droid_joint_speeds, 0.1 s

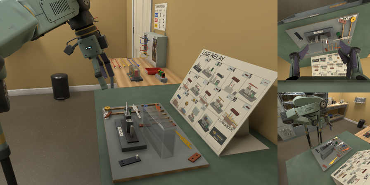R joints 57 114 -51 129 -64 94 -102, 556 114 1062, 31 9 -95, -9 99 6, 91. Torso joints 618. Base. Camera 696 -510 1266, -5 93 -37, 100 5 1

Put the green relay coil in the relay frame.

[-0.65, -0.05, -0.72, -0.29, -0.19, -0.13, 0.97, 0.58, 0.013, 0.000, 0.000, 0.00]
